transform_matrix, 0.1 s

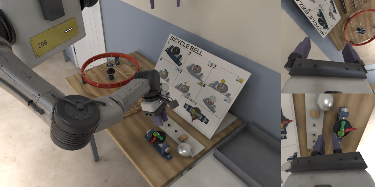R 482 51 922, 38 -6 -92, -12 -99 1, 23. L 334 377 1239, 15 -7 -99, -92 -37 -12, 94. Base. Camera 695 -477 1539, -38 66 -65, 87 49 -1
right matrix: 0.919 -0.121 0.376 0.482 -0.106 -0.993 -0.059 0.051 0.381 0.015 -0.925 0.922; gripper: 0.023
left matrix: 0.359 -0.921 0.152 0.334 -0.926 -0.372 -0.070 0.377 0.121 -0.115 -0.986 1.239; gripper: 0.094
base: 0.000 0.000 0.000

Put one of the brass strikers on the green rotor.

right matrix: 0.925 0.151 0.348 0.467 0.142 -0.989 0.052 0.084 0.352 0.001 -0.936 0.919
left matrix: 0.359 -0.921 0.152 0.334 -0.926 -0.372 -0.071 0.377 0.122 -0.115 -0.986 1.239
